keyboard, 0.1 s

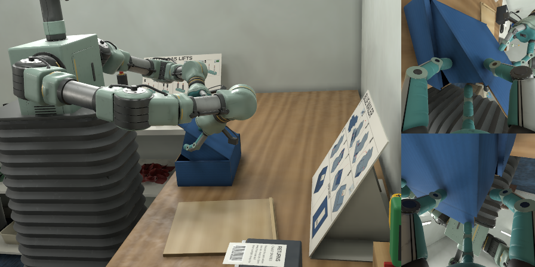R -71 416 1337, -63 47 62, -74 -10 -67, 82, tips 0 -49 147, 43 25 147, -43 24 147. L -38 442 1541, 5 54 -84, 38 -79 -48, 62, tips 0 39 147, 34 -20 147, -34 -19 147. Base. Camera 583, -3 30 95, 100 9 0

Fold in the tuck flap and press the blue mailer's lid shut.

L> x1
